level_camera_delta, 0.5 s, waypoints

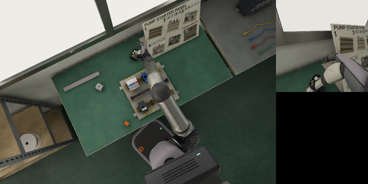R -11 1066 468, -64 71 29, 41 0 91, 81, tips 13 -9 103, 20 88 105, 5 88 106, -9 34 55. Base. Camera 1204, 0 99 16, 100 0 0

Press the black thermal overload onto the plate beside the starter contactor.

R495546507501503500500t500500500i500499501m500500500r500500499 B500500500
